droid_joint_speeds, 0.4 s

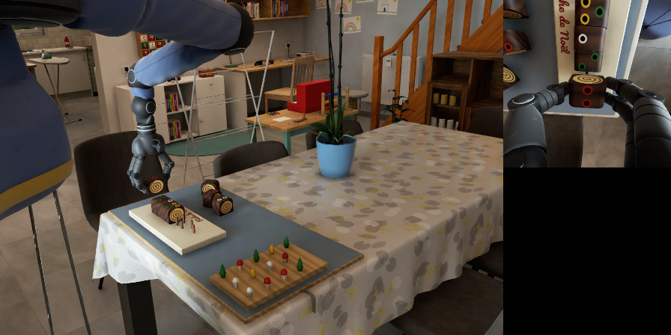R joints 81 7 -106 78 -71 -6 11, 772 109 131, 1 0 -100, -87 49 0, 55, tips 0 -39 176, 15 39 178, -15 39 178. Torso joints 894. Camera -399 -737 670, 87 36 -34, 37 -93 -4

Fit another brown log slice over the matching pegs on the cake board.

[-0.07, -0.04, -0.04, -0.11, 0.03, -0.02, -0.06, 0.74, 0.000, 0.000, 0.000, 0.000, 0.000, 0.000, 0.000, 0.000, 0.000, 0.000]
